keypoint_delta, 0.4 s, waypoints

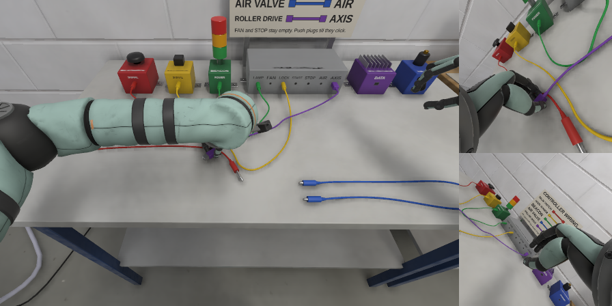R 350 221 328, -21 88 43, -38 -48 79, 21, tips 13 23 104, 18 57 106, 4 56 105. L -40 394 348, 1 100 1, 53 0 -85, 11, tips 13 -29 104, 18 -53 105, 3 -51 105. Base. Head 0 34. Camera 408, 0 76 66, 100 0 0

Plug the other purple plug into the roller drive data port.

R501500501501502495497498502t500500500i500500500m499500500 L501475501492500507504500489t501485495i499510497m500506498 B500500500 E500499
